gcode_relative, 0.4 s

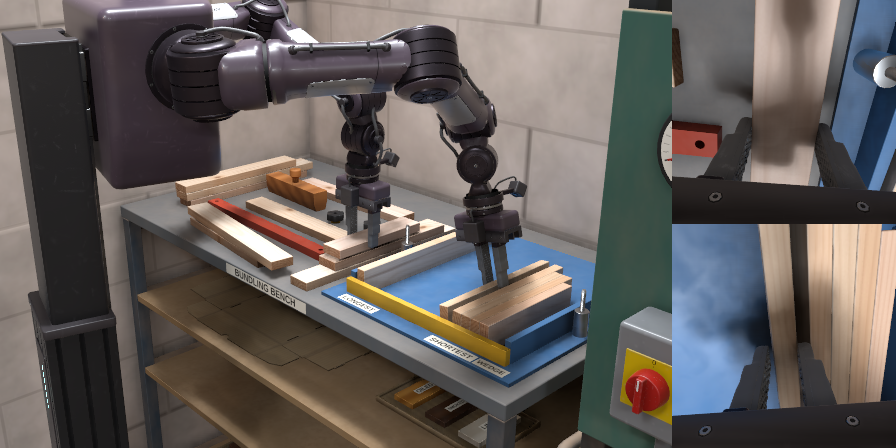R 573 -241 63, 6 -24 -97, 24 -94 25, 22. L 469 54 59, -1 -1 -100, 25 -97 0, 49. Base. Camera -282 -1319 685, 42 83 -36, 89 -45 -1

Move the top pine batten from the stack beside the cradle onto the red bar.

T1 G91 G1 X-10.1 Y21.3 Z61.4 A1.8 B0.5 C0.0 S42.5
T2 G91 G1 X-5.3 Y9.9 Z62.6 A0.4 B-0.1 C5.3 S39.5
